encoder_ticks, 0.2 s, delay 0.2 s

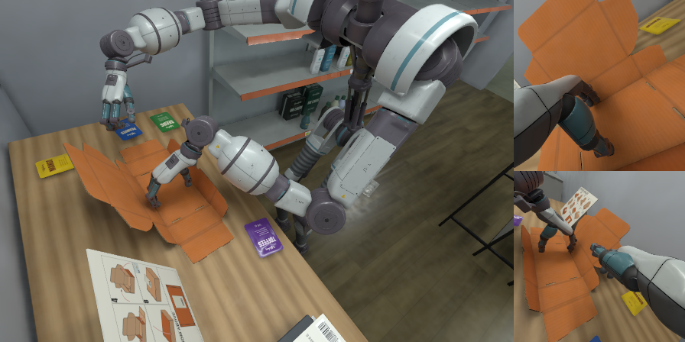R joints 64 63 -50 94 101 -54 -34, 700 -340 925, -4 18 -98, 64 76 12, 0, tips 84 118 98, 33 100 130, 7 105 138. L joints 46 10 -47 105 -3 -96 54, 651 -69 822, -3 0 -100, -99 -15 3, 99, tips 21 2 153, 30 -118 154, 6 -118 154. Torso joints 502. Base. Camera 804 499 1562, -45 -51 -73, -83 54 14
2772,2770,1477,3117,3198,1439,1663,0,84,118,98,33,100,130,7,105,138,2577,2157,1510,3239,2009,959,2667,99,21,2,153,30,-118,154,6,-118,154,502,0,0,2048

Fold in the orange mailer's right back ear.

2770,2765,1475,3103,3192,1441,1657,0,84,118,98,33,100,130,7,105,137,2578,2153,1504,3229,2006,969,2673,100,21,2,153,30,-118,154,6,-118,154,502,0,0,2048
